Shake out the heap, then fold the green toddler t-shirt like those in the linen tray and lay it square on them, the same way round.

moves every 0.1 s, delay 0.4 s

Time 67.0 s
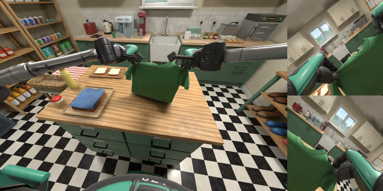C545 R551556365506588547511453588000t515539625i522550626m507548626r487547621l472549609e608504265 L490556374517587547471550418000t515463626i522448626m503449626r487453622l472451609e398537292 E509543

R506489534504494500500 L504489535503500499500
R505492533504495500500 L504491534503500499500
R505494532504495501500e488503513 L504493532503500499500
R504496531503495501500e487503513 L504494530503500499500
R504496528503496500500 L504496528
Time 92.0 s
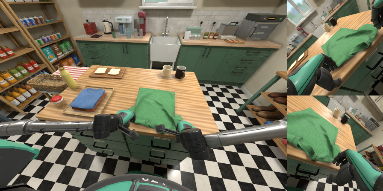C545 R543619300500600500538500592035t515522625i521571625m504572625r487572621l472574609e612538270 L482619312502600506463506407034t515478624i521429625m504429625r487428622l473426610e388559273 E509543

R512462523502492499500 L495465523501505499500
R514459527502491499500 L494464526501506500500
R516458531503489500500 L495465530501507500500
R518459534504486500500 L495467533500508500500e500484505
R519460537505485500500 L496469536500509500500
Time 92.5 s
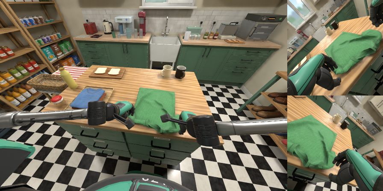C545 R547604308501600502529498596033t515523625i521570625m504571625r487571621l472573609e618530262 L480605320504600507458508410032t515476624i521430625m504430625r487429622l473427610e385551272 E509543

R520461539505484500500 L496471538500509500500
R521464540505484500500 L496475538500509499500
R522467540506485500500 L496479537501509500500
R520472537505487500500e501495495 L496483534501508500500
R519477533504488500500e500494498 L497487531500507500500
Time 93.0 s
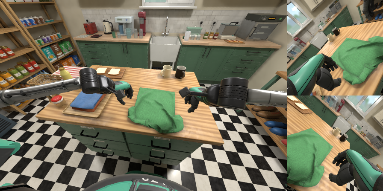C545 R557581328499600509503491600033t515523625i521570625m504571625r487571621l472573609e624524249 L477587339505600507444508418032t515477624i521430625m504430625r487429622l473427610e385545275 E509543

R516482528504490500500e498494502 L497491527500506500500
R513487523503492500500e499499503 L498494522501504500500
R507492514502496500500e499499503 L498497512501502500500
L499499504
R500499499
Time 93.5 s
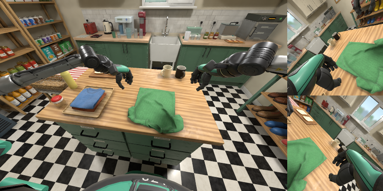C545 R565570344497599515483485597033t515523625i521570625m504571625r487571621l472573609e625522246 L475580354506600506434508425032t515477624i521430625m504430625r487429622l473427610e390544282 E509543

hold
hold
hold
L500501500
hold
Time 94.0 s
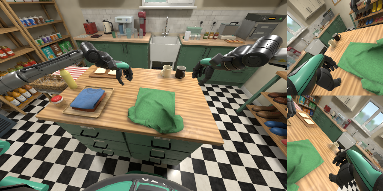C545 R567568347496599517479483596033t515523625i521570625m504571625r487571621l472573609e625522247 L475580357506600507433509426032t515477624i521430625m504430625r487429622l473427610e391544283 E509543

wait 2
R500502500e501506500 L500502500
R500509501e502520502 L500508500e501516501
R500518501e503535503 L500517500e502531502
R500525501e504545503 L500525501499500500500e503540502
R500529501e503545503 L501529501e503540501
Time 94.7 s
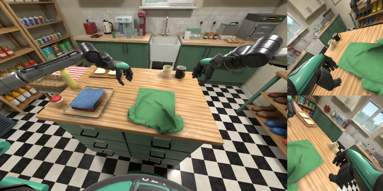C545 R567568347496599517479483596033t515523625i521570625m504571625r487571621l472573609e625522247 L475580357506600507433509426032t515477624i521430625m504430625r487429622l473427610e391544283 E509543

R501524500e502535502 L500524501e502532501
R500520499e502530502 L500521499e500528501
R500519499e502531503 L499519499e500528502
R500521500e502533503 L500521500e501531502
R500519501e502532503 L500520501e501530502
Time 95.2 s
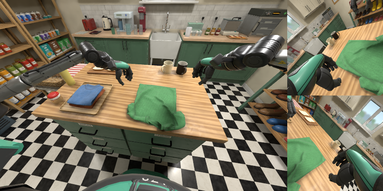C547 R567570345496599516479483596033t515523625i521570625m504571625r487571621l472573609e626531246 L475582354506600506433508426032t515477624i521430625m504430625r487429622l473427610e391551281 E509543

R500518500e502531503 L500518500e501529502
R500516499e502532503 L500516499e501530503
R500510499e501530503 L500509499e502528504
R500502499e500519503 L500502500501500500500e502518502
hold
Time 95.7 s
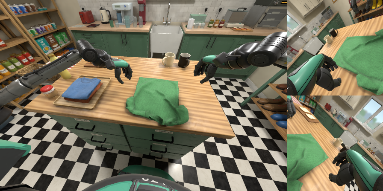C548 R566568342496599516479483596033t515523625i521570625m504571625r487571621l472573609e626537244 L474581351506600506433508426032t515477624i521430625m504430625r487429622l473427610e391555279 E509543

L500499499
hold
hold
B501500500
B503500500
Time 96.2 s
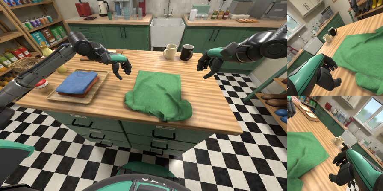C550 R566564339496599516479483596033t515523625i521570625m504571625r487571621l472573609e626538242 L473577349506600507433509426032t515477624i521430625m504430625r487429622l473427610e392556277 E509543

B506500500
B507500500
B506500500
hold
hold
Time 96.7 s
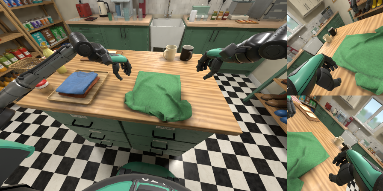C550 R566565339496599516479483596033t515523625i521570625m504571625r487571621l472573609e626538243 L474577349506600507433509426032t515477624i521430625m504430625r487429622l473427610e392556278 E509543

hold
hold
hold
hold
hold
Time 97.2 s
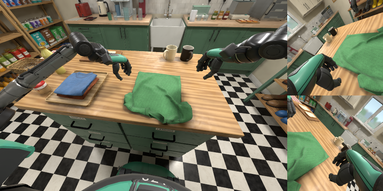C550 R566565339496599516479483596033t515523625i521570625m504571625r487571621l472573609e626538242 L474577348506600507433509426032t515477624i521430625m504430625r487429622l473427610e392556277 E509543

hold
hold
hold
hold
hold
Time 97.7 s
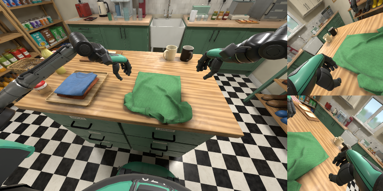C550 R566565339496599516479483596033t515523625i521570625m504571625r487571621l472573609e626538242 L474577348506600507433509426032t515477624i521430625m504430625r487429622l473427610e392556277 E509543

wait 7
R498500500500500501500
R495500499499500504500
R490501499497500508500
R485501499496500511500
R480500498495501515500
R476499497494501519500e499500503
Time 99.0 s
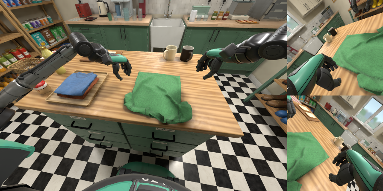C550 R565565339494599516480483596033t515523625i521570625m504571625r487571621l472573609e626538243 L474577349506600507433509426032t515477624i521430625m504430625r487429622l473427610e392556277 E509543

R473497497492502522500e500500502
R470493497490503526500e498501505
R467489498489504530500e498502505
R467486499487505533500e498503505
R467481501485506535500e497504507
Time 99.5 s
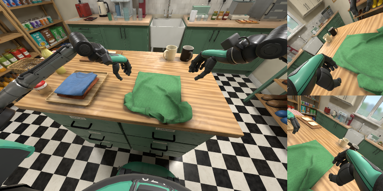C550 R553564337467594506485488598033t515523625i521570625m504571625r487571621l472573609e625538244 L474577348506600507433509426032t515477624i521430625m504430625r487429622l473427610e392556277 E509543

R469475503482507538500e497504507
R473470507480509541500e496504508
R479466512477511543500e496505508
R486464517475512544500e496505508
R493464523473513545500e496506508
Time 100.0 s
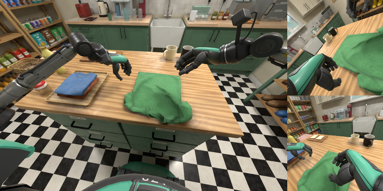C550 R533553337416553491497511599033t515523625i521570625m504571625r487571621l472573609e624540248 L474577349506600507433509426032t515477624i521430625m504430625r487429622l473427610e392556277 E509543

R502466530470515547500e495505509
R511469535468516548500e495504509
R520475540466516549500e495504509
R527482542464516549500e494504510
R531488544463516549500e494502510
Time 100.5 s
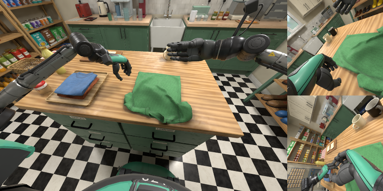C550 R528534347401483503494549587033t515523625i521570625m504571625r487571621l472573609e621543252 L474577349506600507433509426032t515477624i521430625m504430625r487429622l473427610e392556277 E509543

R533495542462516549500
R533502539462516549500
R530507533462515549500
R525510527462514549500e494493511
R518514521463513548500e494491511
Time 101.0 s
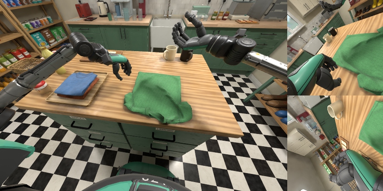C550 R543524371451433556456574551033t515523625i521570625m504571625r487571621l472573609e618544257 L474577349506600507433509426032t515477624i521430625m504430625r487429622l473427610e392556277 E509543

R511517514463512546500e493489512
R504518507464512544500e494486510
R498519500464512542500e494485509
R492520493464512540500e494485509
R489520489465512537500e494486508
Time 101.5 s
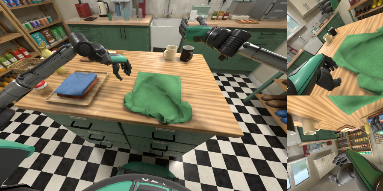C550 R558532386519481596410535525033t515523625i521570625m504571625r487571621l472573609e615540263 L474577348506600507433509426032t515477624i521430625m504430625r487429622l473427610e392556277 E509543

R487521486465512534500e494487507
R487520484466513532500e493488508
R489521483466514529500e492490509
R492522485466515526500e492492508
R498523488467517523500e491494509
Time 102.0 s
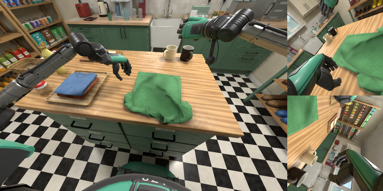C550 R554545382528549583407494535033t515523625i521570625m504571625r487571621l472573609e612533267 L474577349506600507433509426032t515477624i521430625m504430625r487429622l473427610e392556277 E509543

R503526491469518519500e490498510
R508526495473517515500e491501509
R510522499478515511500
R511519500483512508500
R510515500488510505500
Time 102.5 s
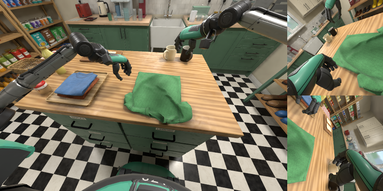C550 R551559373512594533427485567033t515523625i521570625m504571625r487571621l472573609e608529272 L474577349506600507433509426032t515477624i521430625m504430625r487429622l473427610e392556277 E509543

R508512500491507504500
R505508500494505502500
R503505500496503501500
hold
hold
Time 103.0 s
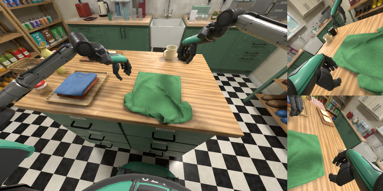C550 R555568372501600503444498583033t515523625i521570625m504571625r487571621l472573609e604531275 L474577348506600507433509426032t515477624i521430625m504430625r487429622l473427610e392556277 E509543

hold
R500504500 L505502509500501501500
R499508501 L510504520499501501500
R498514502 L515507531498502501500
R498517503 L518509537498503502500
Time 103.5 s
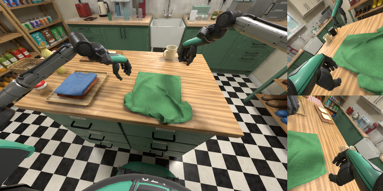C550 R556569372500600500446500584033t515523625i521570625m504571625r487571621l472573609e604531276 L474577348506600507433509426032t515477624i521430625m504430625r487429622l473427610e392556277 E509543

R498520502 L520510542498503502500
R497520502 L521510544499503502500
R497520502 L521510543499503502500
R497517502e498504501 L519509540499503502500
R498515501 L516507534499502502500
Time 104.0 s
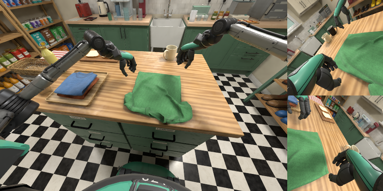C550 R555576372500600500446500584033t515523625i521570625m504571625r487571621l472573609e603534276 L481581364504600503430504429032t515477624i521430625m504430625r487429622l473427610e405560289 E509543

R498511501 L512506526
L507503515501501501500
R499501500
hold
hold
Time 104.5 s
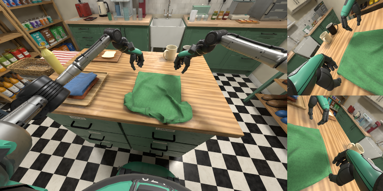C550 R554585373500600500446500584033t515523625i521570625m504571625r487571621l472573609e602537277 L489585382500600499427500432032t515477624i521430625m504430625r487429622l473427610e425557300 E509543

hold
hold
R501504500 L501504500
R502508501 L502508501
R503513502 L503513501
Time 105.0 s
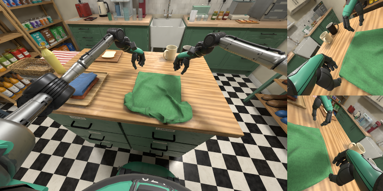C550 R554586374500600500446500584033t515523625i521570625m504571625r487571621l472573609e602537277 L490586384500600500426500433032t515477624i521430625m504430625r487429622l473427610e426556301 E509543

R503515503501501501500 L503515502
R503516503 L503517502500499500500
R504515503 L503516502
R503514503 L503514501
R502511502 L502510501
R501506501 L501506500
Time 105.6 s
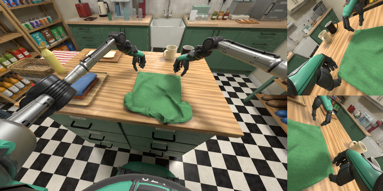C550 R555592375500600501447499585033t515523625i521570625m504571625r487571621l472573609e601540277 L491592385500600500426500432032t515477624i521430625m504430625r487429622l473427610e428559301 E509543

hold
hold
hold
hold
hold
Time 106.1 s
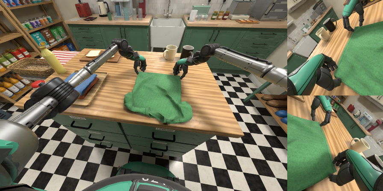C550 R556597376500600501447499585033t515523625i521570625m504571625r487571621l472573609e600543278 L492597385500600500427500432032t515477624i521430625m504430625r487429622l473427610e429561300 E509543

L500500500
R500501499 L500501500
R500502499 L500502500
R500503500 L500503499
R500503500 L500503499
R500503500 L500503500
R500503500 L499503500
R500504500 L500503500
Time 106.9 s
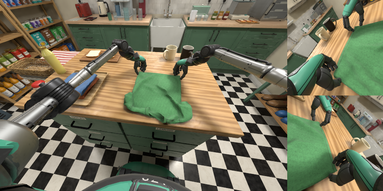C550 R556597376500600501447499585033t515523625i521570625m504571625r487571621l472573609e600543278 L492598385500600500427500432032t515477624i521430625m504430625r487429622l473427610e429561300 E509543

L500503500
Ri499501500 L500503500
hold
L500502501
hold
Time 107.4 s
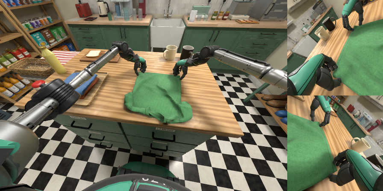C550 R556598376499600501447498585032t515523625i521570625m504571625r487571621l472573609e600543278 L492599385500600500427500432032t515477624i521430625m504430625r487429622l473427610e429562300 E509543

hold
Ri500501501 L500502500
Rt500506500i500496501m500495500r500495500l500496500 Lt500496500i500505500m500505500r500506500l500504500
hold
Ri500494500m500495500r500495500l500495500 L500503500t500496500i500505500m500505500r500506500l500504500
R501504499t500505500i500492499m500495500r500495500l500495500 Lt500496500i500505500m500505500r500506500l500505500
Rt500504500i500492499m500495500r500495500l500494500 Lt500496500i500505500m500505500r500506500l500505500
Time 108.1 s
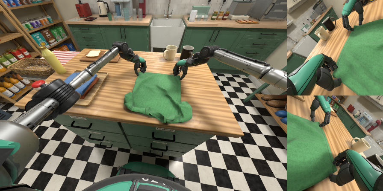C550 R556598376499600501447498585031t515524625i521569626m504570625r487570621l472572610e600543278 L492599385500600500427500432031t515477624i521431625m504431625r487430622l472427610e429562300 E509543

Rt500504500i500493500m500495500r500495500l500494500 L500504501t500496500i500505500m500505500r500506500l500506500
Rt500505500i500495500m500495500r500495500l500494500 Lt500496500i500506500m500505500r500506500l500506500
Rt500505500i500494500m500495500r500495500l500494500 Lt500495500i500506500m500505500r500506500l500506500
Rt500505500i500493500m500495500r500495500l500494500 L500503500t500495500i500506500m500505500r500506500l500506500
Rt500506500i500493500m500495500r500495500l501494500 Lt500495500i500507500m500505500r500506499l500506499
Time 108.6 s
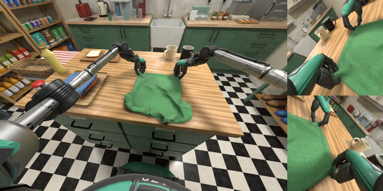C550 R556598376499600502447498585013t515532625i521561626m504561625r487561622l472562610e600543278 L492599386500600500427500432017t515472624i521439626m504440625r487441622l472436610e429562300 E509543

Rt500506500i500492499m500495500r500495500l501494500 Lt500495500i500507499m500505500r500506499l500506499
R501505499t500506500i500491498m500494500r500495500l500494500 L499504500t500495500i500508499m500505500r500505500l500506500
Rt500507500m500494500r500495500l500495499 Lt500494500i500507498m500506500l500505500
Rt500507499i500495498m500494499r500495500 Lt500493500m500506500l501504500
Rt501510496i499491497m501496498r500496500 Lt501491497m500503498
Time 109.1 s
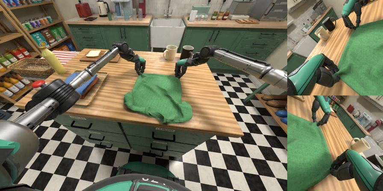C550 R556598376499600502447498585000t515539625i521554627m504553626r487553622l473553610e600543278 L492599385500600500427501432004t515466625i521447626m504447626r487451621l472446609e429562300 E509543

R501504500t502524491i498483494m501491496 Lt502476491i498514494m501508496
Rt504536483i497477490m501488494 L499504500t504464483i497521490m501511494
Rt504539481i497477489m501487493 Lt504462481i497522489m502512494
hold
R500504500m503490494 L499504501m502512494
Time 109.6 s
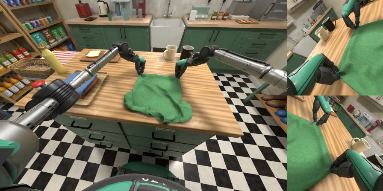C550 R556598376499600501447499585000t515541626i522552626m504551626r487547622l472549609e600543278 L492599385500600500427500432001t515465625i521448626m503449626r487453622l473451609e429562300 E509543

Li496521490
hold
hold
hold
hold
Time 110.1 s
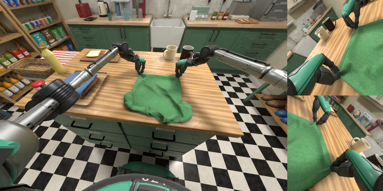C550 R556598376499600501447498585000t517544625i523552626m507550627r487547622l472549609e600543278 L492599386500600500427501432000t517464625i522449626m509449626r487453622l473451609e429562300 E509543

hold
hold
R500504500
hold
hold
L499503500
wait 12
R499497498 L499496499500500500500
R499490496500499500500 L498488496500500499500
R499482495501499501500 L498479494501500498500
R498477494 L498474492501501498500
R497473492501500501500 L497470490501501498500
R497471490502500501500 L496469489501501498500
R497468488502500502500 L497467487502501498500
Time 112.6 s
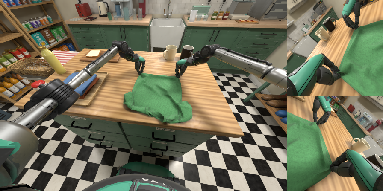C550 R556594374499600502446498584000t517545625i523553626m507549626r487547622l472549609e602542276 L491595384501600501427502432000t517464625i522449626m509449627r487453622l473451609e426561299 E509543

R497467486502499502500e512486489 L496465485502501498500
R497463483502499502500 L496462482502501498500
R496461480502499502500 L495460480501501498500
R496459477502499502500 L495460477501501498500
R496458475503499502500 L495458475502501498500
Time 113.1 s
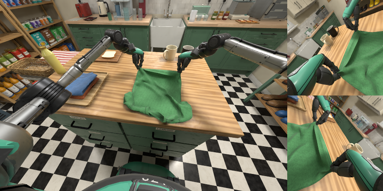C550 R554581370497600504446495584000t517545625i523553626m508549626r487547622l472549609e607537272 L490581379505600504426506433000t517464625i522449626m509449627r487453622l473451609e420558298 E509543

R496457473503499502500 L495457473502501497500
R495456471502499502500e512484483 L494456472502501497500e485486497
R495455470502499502500 L494456470501501497500
R495455470502499502500 L494455470501501497500
R495455470503498502500 L494456469502502497500
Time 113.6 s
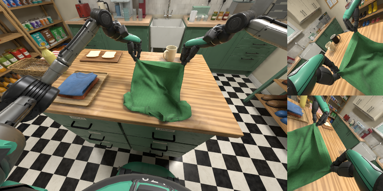C550 R552561360493599510445488583000t517545625i523553626m508549626r487547622l472549609e614531264 L488561368508599508425512434000t517464625i522449626m509449627r487453622l473451609e413554296 E509543

R495456469503498502500 L494456469502502497500
R496457469503498502500 L494457469502502497500
R496458469503498503500 L495458469502502497500
R496460469503498503500e505489485 L495460469502502497500
R497461469503498502500e505489485 L495461469502502497500
